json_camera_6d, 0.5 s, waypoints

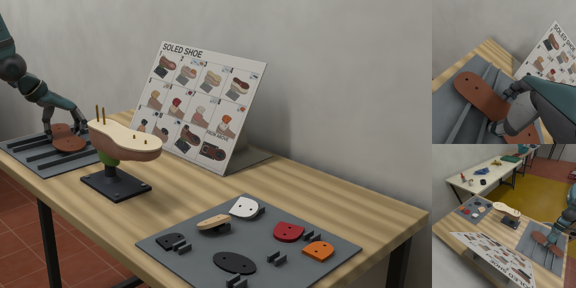R -424 -27 1393, 0 92 38, 88 -18 44, 53, tips 15 11 125, 21 77 126, 4 81 125. Base. Camera 1306, 0 -93 -37
{"arm": {"position": [-0.424, -0.027, 1.393], "rotation": [-0.473, -0.337, 0.814, 0.881, -0.177, 0.438], "gripper": 0.053, "thumb": [0.015, 0.011, 0.125], "index": [0.021, 0.077, 0.126], "middle": [0.004, 0.081, 0.125]}, "base": [0.000, 0.000, 0.000]}

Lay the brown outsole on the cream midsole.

{"arm": {"position": [-0.425, -0.204, 1.323], "rotation": [-0.473, -0.338, 0.814, 0.881, -0.178, 0.439], "gripper": 0.038, "thumb": [0.016, 0.025, 0.123], "index": [0.021, 0.068, 0.124], "middle": [0.004, 0.076, 0.124]}, "base": [0.000, 0.000, 0.000]}
